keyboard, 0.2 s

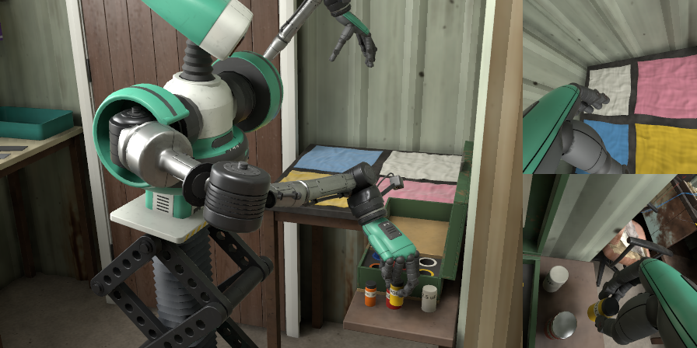R 245 630 1067, 0 100 0, 61 0 -79, 19, tips 15 28 125, 25 61 126, 6 62 125, -10 42 57, -21 41 52. L 247 315 1784, -20 98 -5, -96 -20 -22, 96, tips 15 12 123, 21 -106 124, 4 -106 125, -13 -107 122, -28 -104 102. Base. Camera 1487, -1 34 94, 100 3 0

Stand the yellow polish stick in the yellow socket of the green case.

R> d2 r23 w2 e2 x15 ring -1 1 0 little 0 1 -1
